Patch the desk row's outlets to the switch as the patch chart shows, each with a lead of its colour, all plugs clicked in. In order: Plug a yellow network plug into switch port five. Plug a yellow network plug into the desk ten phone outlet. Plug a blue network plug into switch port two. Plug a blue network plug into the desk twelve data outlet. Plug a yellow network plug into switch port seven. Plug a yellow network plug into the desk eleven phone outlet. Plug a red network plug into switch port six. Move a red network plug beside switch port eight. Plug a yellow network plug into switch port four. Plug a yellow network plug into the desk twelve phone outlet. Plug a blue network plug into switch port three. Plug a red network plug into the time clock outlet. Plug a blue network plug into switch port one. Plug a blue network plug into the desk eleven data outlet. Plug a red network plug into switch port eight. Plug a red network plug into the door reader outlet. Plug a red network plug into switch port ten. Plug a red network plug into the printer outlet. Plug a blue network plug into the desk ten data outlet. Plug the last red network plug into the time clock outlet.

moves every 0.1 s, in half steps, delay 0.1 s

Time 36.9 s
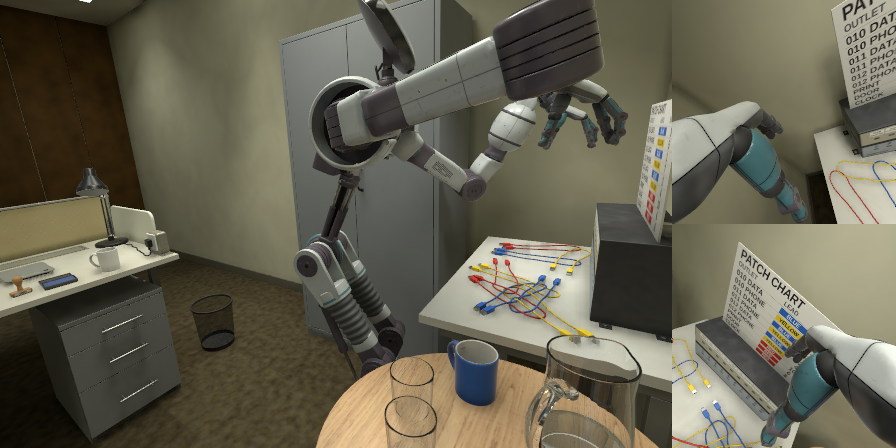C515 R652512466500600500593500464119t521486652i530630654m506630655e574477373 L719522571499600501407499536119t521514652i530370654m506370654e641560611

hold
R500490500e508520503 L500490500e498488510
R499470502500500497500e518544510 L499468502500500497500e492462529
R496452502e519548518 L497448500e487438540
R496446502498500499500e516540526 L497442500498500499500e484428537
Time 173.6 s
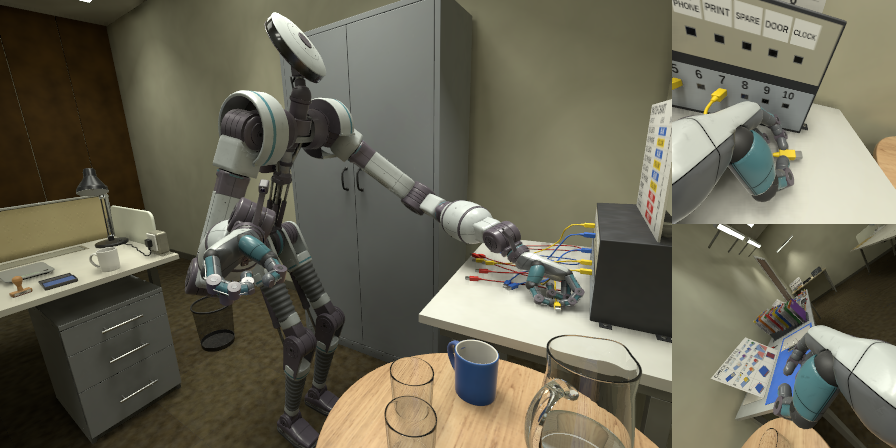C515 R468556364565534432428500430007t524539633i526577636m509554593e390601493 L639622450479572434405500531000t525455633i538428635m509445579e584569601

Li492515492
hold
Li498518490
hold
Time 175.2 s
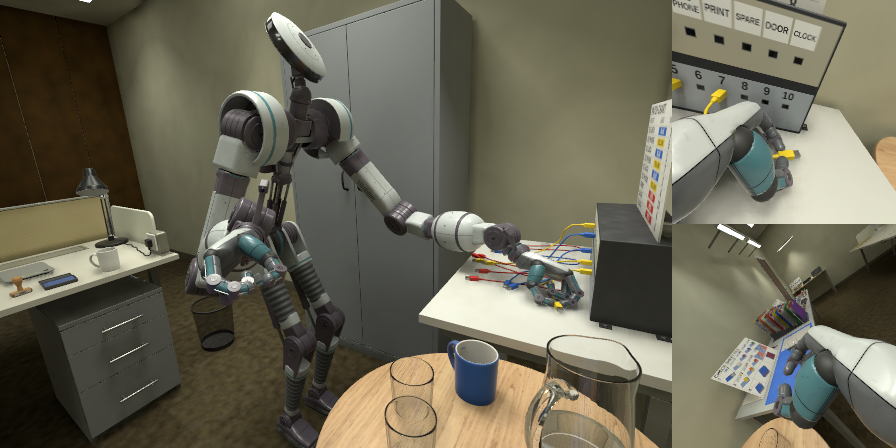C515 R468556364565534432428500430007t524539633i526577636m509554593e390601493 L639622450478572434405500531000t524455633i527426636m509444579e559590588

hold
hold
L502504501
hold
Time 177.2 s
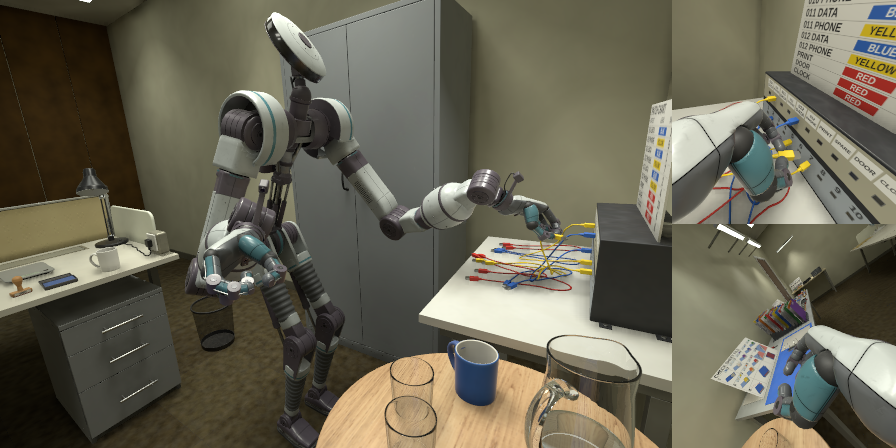C515 R468556364565534432428500431007t524539633i526577636m509554593e390601493 L656583485542577452425499433000t523455633i527426636m509444579e559589582

L543476554505448506500e521474449
L555486558505452506500e525470457
L568498557505458503500e528468466
L572516536503472502500e528470473
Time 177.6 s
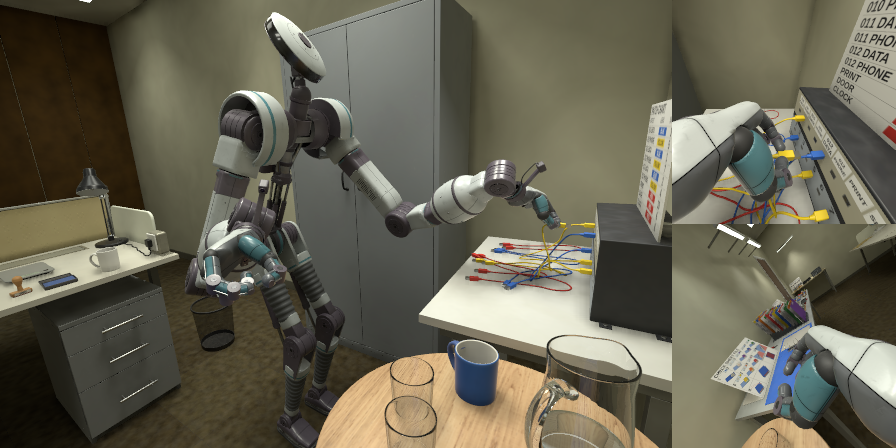C515 R468556364565534432428500431007t524539633i526577636m509554593e390601493 L668580498553579470453499412000t523455633i527426636m509444579e564583573

L571528510e527474479
L556526490e520476482
L540516481e515478481
L521506483
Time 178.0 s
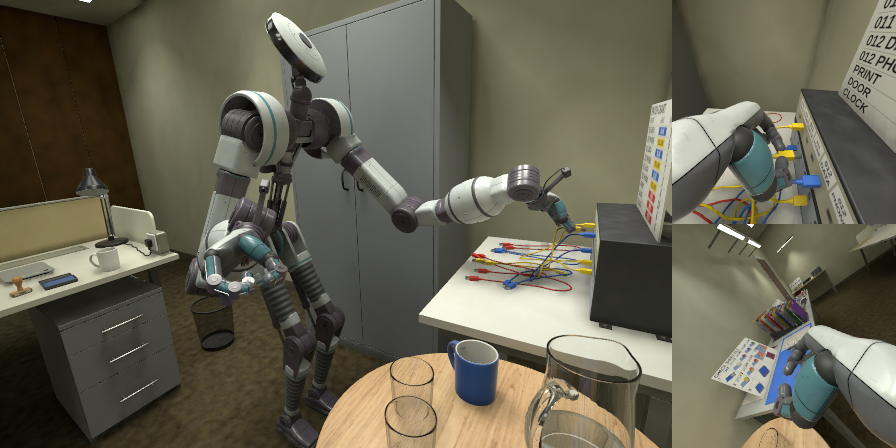C515 R468556364565534432428500431007t524539633i526577636m509554593e390601493 L681584497554580474457499410000t523455633i527426636m509444579e569577569

hold
Lt504480489i504520488
hold
hold
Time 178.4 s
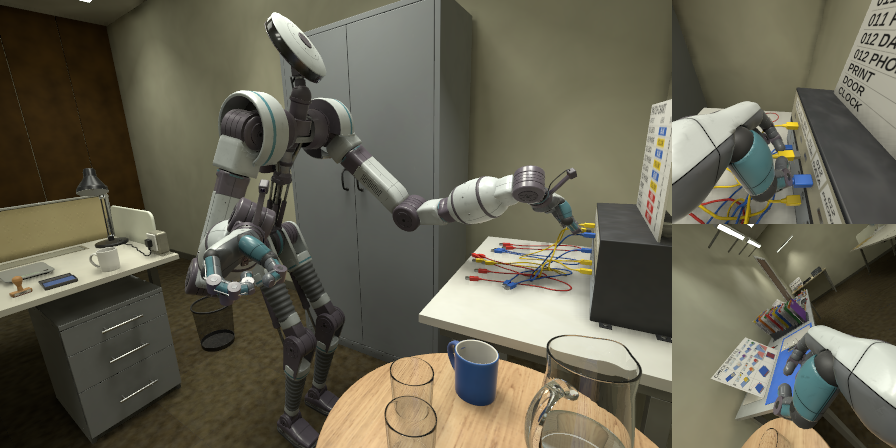C515 R468556364565534432428500430007t524539633i526577636m509554593e390601493 L681585497554580474457499410000t523455633i527426636m509444579e569577568

L502500497503504502500
L505498496505508506500
L508496496506508509500
L508498496506508509500
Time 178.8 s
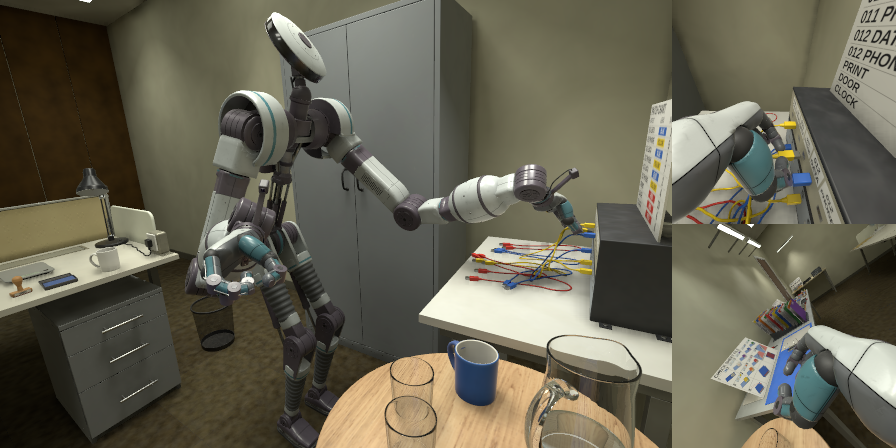C515 R468556364565534432428500431007t524539633i526577636m509554593e390601493 L682585496550583474454500411000t523455633i527426636m509444579e570575568

L508500496504506505500
L509500494
L509500494
L506500495
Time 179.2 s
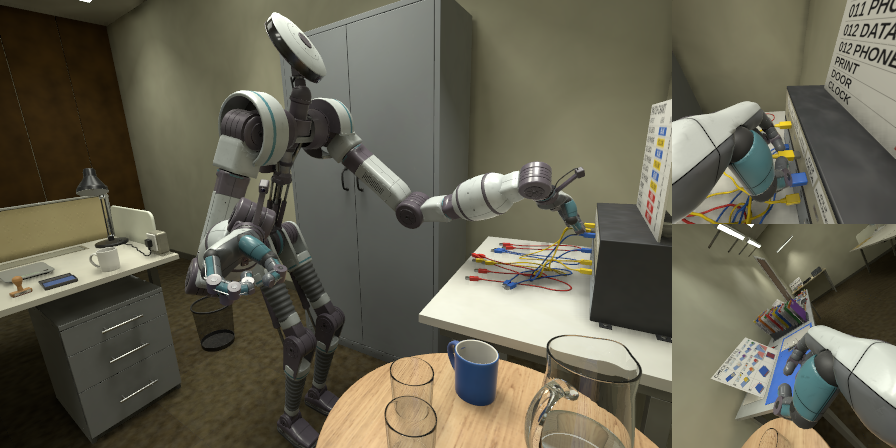C515 R468556364565534432428500431007t524539633i526577636m509554593e390601493 L684585495547584474451501413000t523455633i527426636m509444579e572573567

hold
hold
hold
hold
L505502496
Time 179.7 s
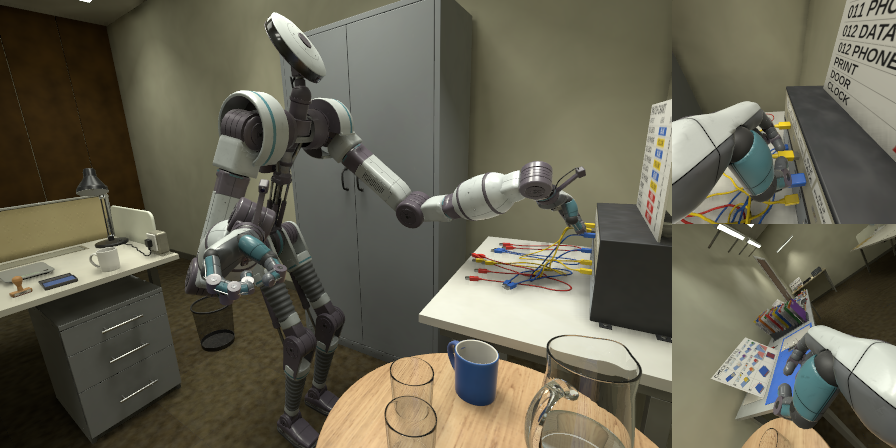C515 R468556364565534432428500430007t524539633i526577636m509554593e390601493 L684585495547584474451501413000t523455633i527426636m509444579e572573566

L507502493502500501500
L510502490
L512504486
L515506486499502502500
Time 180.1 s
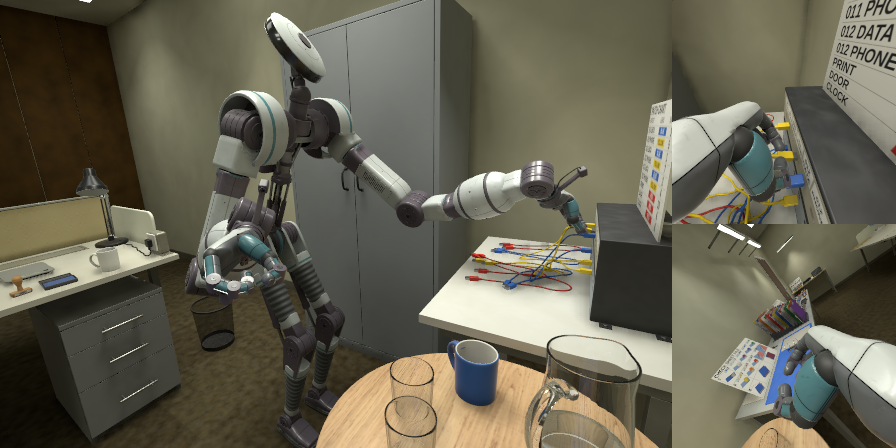C515 R467556364565534432428500430007t524539633i526577636m509554593e390601493 L685584494547585475451501413000t521455632i527426636m509444579e573572565

L515508486
L512508486502500501500
L508508489
hold
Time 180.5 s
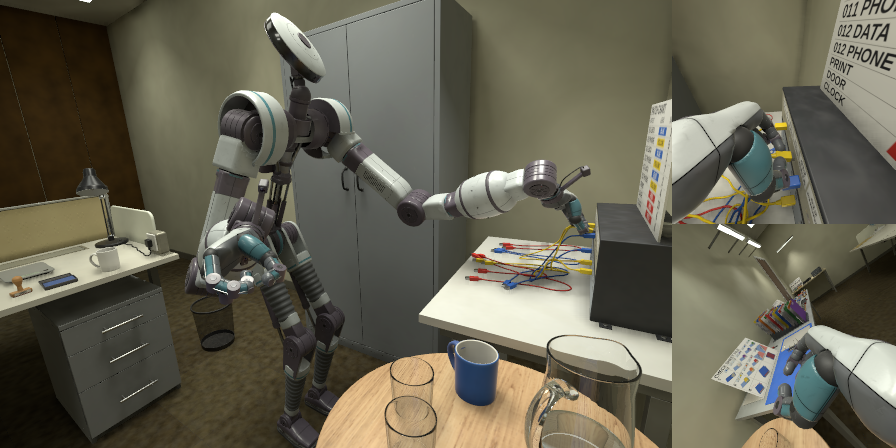C515 R467556364565534432428500430007t524539633i526577636m509554593e390601493 L686584494546585475451501413000t520455632i526426636m509444579e573571564

hold
L508508489t503490496i502511495
L509508487t499500500i500501500
Lt500501500i500499500
hold
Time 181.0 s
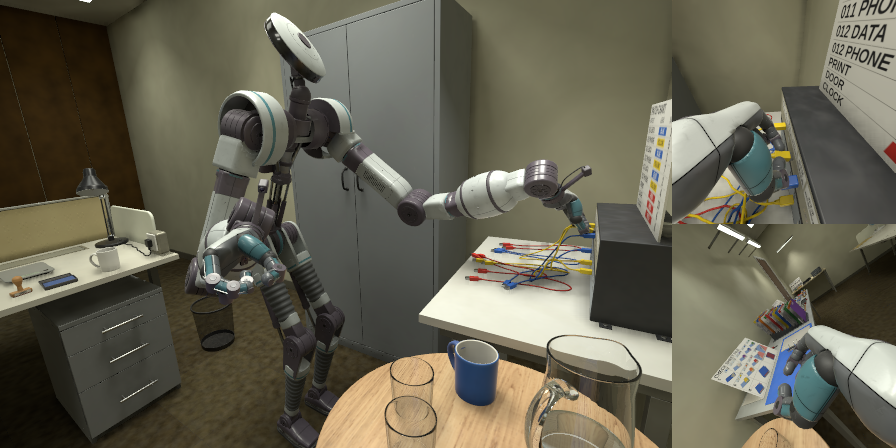C515 R467556364565534432428500431007t524539633i526577636m509554593e390601493 L687584492546585474451500413000t519454632i526424637m509444579e573571564

L503508495t501502500i500500499
Lt501503501i500500499
Lt500504501
L498506499
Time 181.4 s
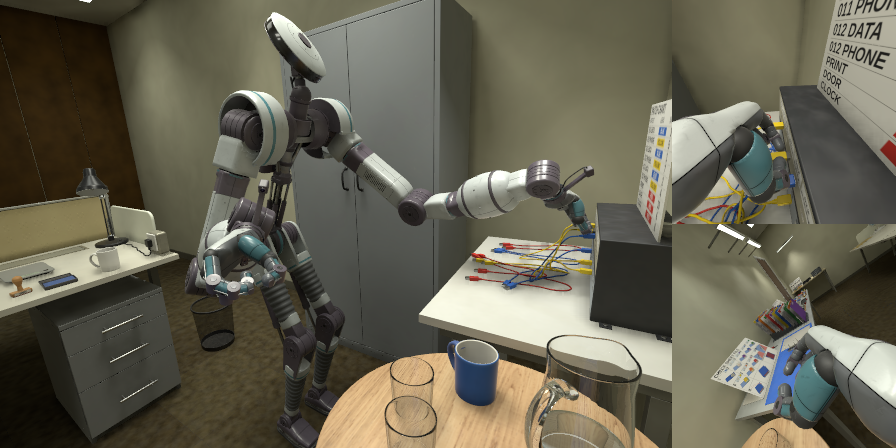C515 R467556364565534432428500431007t524539633i526577636m509554593e390601493 L687584492546585474451500413002t521456631i526423636m509444579e574570563

L488510506498498496500t500504502
L477514516496496495500t503501502i500503499m500501514
L473518518496496495500t503497502i501506499
L477522516497496493500
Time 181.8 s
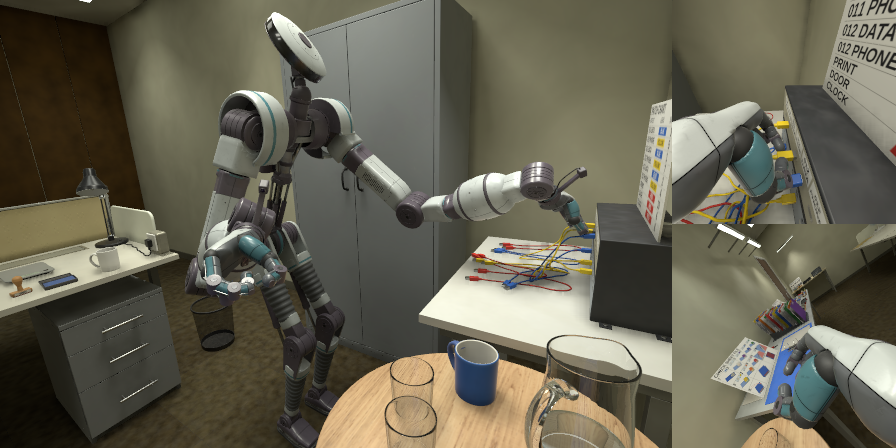C515 R468556364565534432428500430007t524539633i526577636m509554593e390601493 L683586495549583473452499412001t524456633i526425636m509446590e570575567

L489518509t500495498i501506497m500500502
Lt501488493i502511493m500500496
L505504496500500500500t502481489i504518489
L509504491m500500496
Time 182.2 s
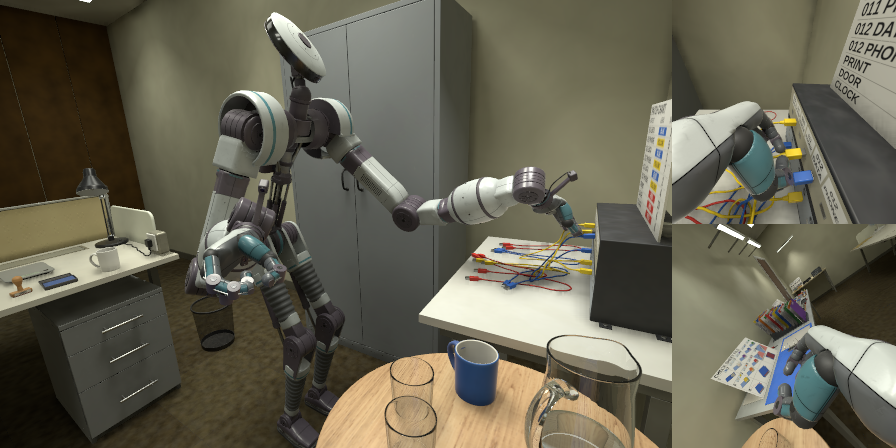C515 R468556364565534432428500430007t524539633i526577636m509554593e390601493 L682587496550582473453499412000t525455633i527427635m509446589e569577568

L511502488m500500496e510488492
L515502486m500500496
L516502484i504519489m500500496
L515504481
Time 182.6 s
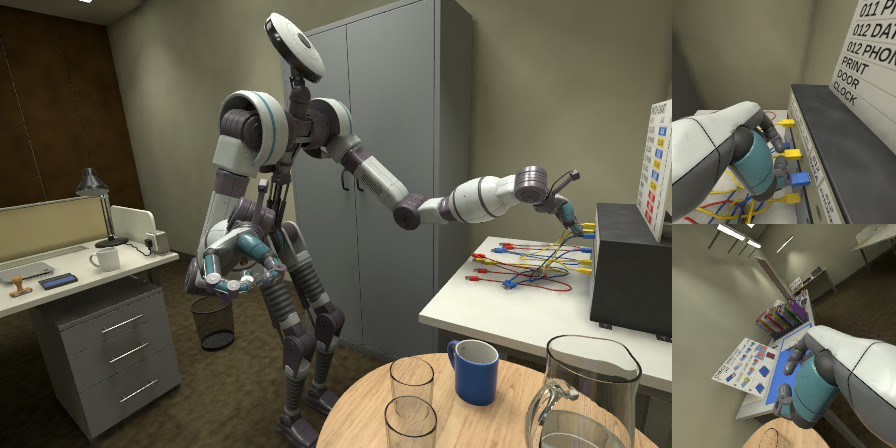C515 R467556364565534432428500430007t524539633i526577636m509554593e390601493 L683586495551582473453499412000t522454632i527427636m509445584e570575568

L514506483m500500496
L512508486
hold
L510508485t505482490i504520488m500499498
